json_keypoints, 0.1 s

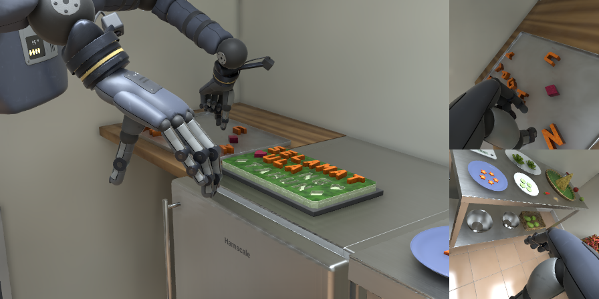R 473 -386 252, 0 0 -100, 100 0 0, 96, tips 15 -12 123, 21 106 124, 4 106 125, -13 107 122, -28 104 102. L 344 506 78, -6 -4 -100, 51 -86 0, 14, tips 15 -26 125, 15 -68 126, 6 -43 74, -10 -40 66, -22 -39 59. Base. Camera 696 -1068 510, -20 93 -30, 98 21 -2
{"right": {"points": [472.9, -386.6, 371.6, 414.9, -386.5, 251.6, 530.9, -386.5, 251.7], "thumb": [14.9, -12.0, 123.1], "index": [21.1, 105.7, 124.2], "middle": [3.9, 106.3, 125.3], "ring": [-12.5, 106.7, 121.6], "little": [-28.2, 104.4, 102.2]}, "left": {"points": [350.3, 510.1, 197.9, 352.3, 491.1, 78.2, 335.0, 520.5, 78.1], "thumb": [14.9, -26.4, 124.7], "index": [15.2, -67.9, 125.9], "middle": [6.3, -43.1, 73.8], "ring": [-9.8, -39.8, 65.6], "little": [-21.6, -38.9, 59.3]}, "base": [0.0, 0.0, 0.000]}

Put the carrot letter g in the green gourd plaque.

{"left": {"points": [308.3, 548.1, 193.9, 311.5, 529.9, 74.1, 295.7, 560.4, 74.0], "thumb": [15.6, -26.5, 124.8], "index": [15.1, -67.6, 125.9], "middle": [5.9, -43.1, 74.0], "ring": [-9.7, -39.6, 65.9], "little": [-21.4, -38.9, 59.4]}, "base": [-0.2, 0.1, 0.000]}
